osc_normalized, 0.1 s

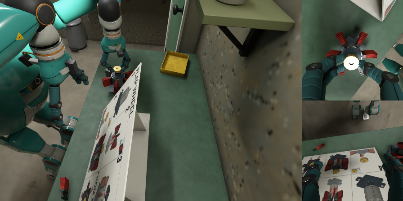R 410 -157 219, 0 0 -100, 0 100 0, 126, tips 0 -75 146, 12 74 147, -12 74 147. L 456 110 119, 0 0 -100, -85 -52 0, 25, tips 0 20 145, 12 -23 146, -12 -21 146. Base. Camera 644 -435 591, -4 64 -77, 99 13 6

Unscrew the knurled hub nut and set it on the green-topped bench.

[0.000, 0.000, 0.000, 0.000, 0.000, 0.000, -1.00, 0.000, 0.000, 0.000, 0.000, 0.000, 0.000, 0.000, 0.000, 0.000, 0.004, -0.008, -0.003, 0.000, 0.000, 0.313, 0.86, 0.000, 0.000, 0.000, 0.000, 0.000, 0.000, 0.000, 0.000, 0.000, 0.000, 0.000, 0.000]
